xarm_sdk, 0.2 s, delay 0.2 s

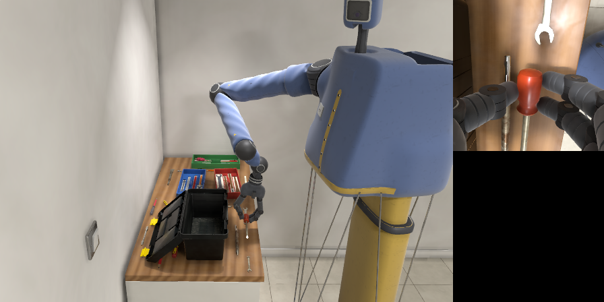R 386 -226 76, 18 -1 -98, -98 12 -18, 21, tips 0 -21 176, 15 23 178, -15 21 178. Base. Camera 718 1294 1061, -14 -91 -39, -99 15 1
arm.set_servo_cartesian([385.8, -225.8, 75.7, -169.8, 0.5, -97.2])
arm.set_gripper_position(115)
arm.move_thumb(0.0, -21.4, 176.2)
arm.move_index(15.2, 22.6, 177.6)
arm.move_middle(-15.2, 20.6, 177.9)
base.move(0.0, 0.0, 0.0)

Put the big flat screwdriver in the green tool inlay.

arm.set_servo_cartesian([370.3, -250.2, 86.1, -170.7, 0.4, -100.3])
arm.set_gripper_position(33)
arm.move_thumb(0.0, 4.1, 164.7)
arm.move_index(15.2, 3.0, 170.8)
arm.move_middle(-15.2, 1.9, 170.2)
